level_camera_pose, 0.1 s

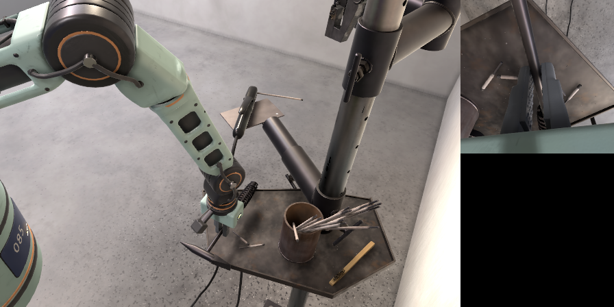R -11 790 528, 0 100 0, -87 0 49, 9. Camera 818, 1 70 72, 100 -1 0
R497697382500600500413500549009

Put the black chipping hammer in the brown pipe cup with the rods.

R497694382500600500413500549000
